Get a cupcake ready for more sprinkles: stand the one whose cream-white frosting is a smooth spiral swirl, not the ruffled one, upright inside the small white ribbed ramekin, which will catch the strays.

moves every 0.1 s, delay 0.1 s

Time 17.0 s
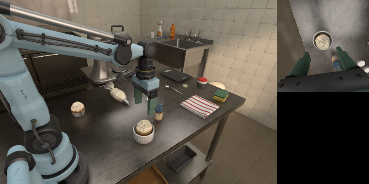C530 R510581364500600500444500583072

hold
hold
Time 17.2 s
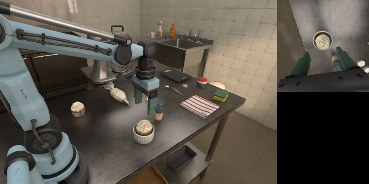C530 R510581364500600500444500583072

done
